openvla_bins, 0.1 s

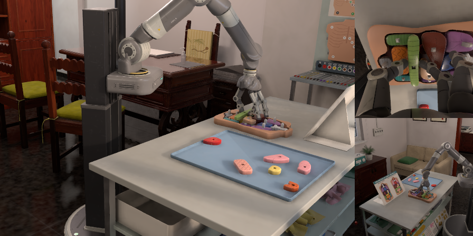R 335 -38 1959, -4 95 31, 71 25 -66, 26, tips 0 -26 176, 30 95 176, 0 23 178, -30 95 176. Base. Camera 1450, 4 -95 -31

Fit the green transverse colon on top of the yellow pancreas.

128 128 128 128 128 128 51 128 128 128 128 128 128 128 128 128 128 128 128 128 128 128
